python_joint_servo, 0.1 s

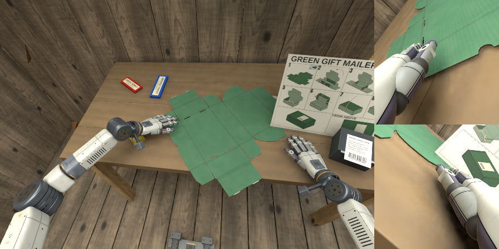R joints 50 67 -64 75 114 -18 -37, 662 -450 752, 38 15 -91, 88 23 41, 29, tips 56 104 74, 27 144 97, 5 153 102, -18 145 97, -40 123 85. L joints 67 32 -66 72 75 -48 -10, 709 124 794, 11 -11 -99, -74 66 -15, 29, tips 55 -104 74, 27 -143 97, 5 -153 102, -18 -145 98, -40 -123 85. Torso joints 564. Base. Camera 250 -144 1533, 58 17 -80, 15 -98 -10
right.servo_j([0.866, 1.164, -1.110, 1.302, 1.982, -0.310, -0.639])
right.gripper.move(0.029)
right.move_thumb(0.056, 0.104, 0.074)
right.move_index(0.027, 0.144, 0.097)
right.move_middle(0.005, 0.153, 0.102)
right.move_ring(-0.018, 0.145, 0.097)
right.move_little(-0.040, 0.123, 0.085)
left.servo_j([1.171, 0.565, -1.160, 1.255, 1.316, -0.843, -0.166])
left.gripper.move(0.029)
left.move_thumb(0.055, -0.104, 0.074)
left.move_index(0.027, -0.143, 0.097)
left.move_middle(0.005, -0.153, 0.102)
left.move_ring(-0.018, -0.145, 0.098)
left.move_little(-0.040, -0.123, 0.085)
torso.move(0.564)
base.move(0.000, 0.000, 0.000)

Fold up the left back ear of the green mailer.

right.move_middle(0.004, 0.153, 0.102)
right.move_ring(-0.017, 0.146, 0.097)
right.move_little(-0.040, 0.123, 0.086)
left.servo_j([1.143, 0.534, -1.177, 1.302, 1.238, -0.764, -0.081])
left.move_index(0.027, -0.144, 0.096)
left.move_little(-0.040, -0.122, 0.085)
